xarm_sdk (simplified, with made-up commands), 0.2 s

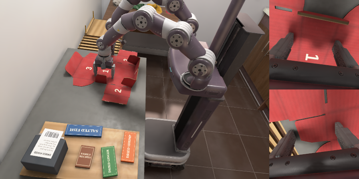R 505 -176 896, 0 4 -100, 7 100 4, 94. L 516 15 895, 0 0 -100, 100 -7 0, 93. Base. Camera 376 850 1636, -5 -71 -71, -99 -5 11
right.set_servo_cartesian([504.9, -176.1, 896.1, 177.6, -0.4, 175.8])
right.set_gripper_position(850)
left.set_servo_cartesian([516.0, 14.7, 894.8, -180.0, -0.3, 85.8])
left.set_gripper_position(844)
base.move(0.0, 0.0, 0.0)

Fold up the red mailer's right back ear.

right.set_servo_cartesian([506.6, -172.2, 890.6, 177.6, -0.4, 175.8])
left.set_servo_cartesian([515.6, 15.1, 883.3, -179.7, -0.4, 85.8])
left.set_gripper_position(846)
base.move(0.2, 0.1, 0.0)
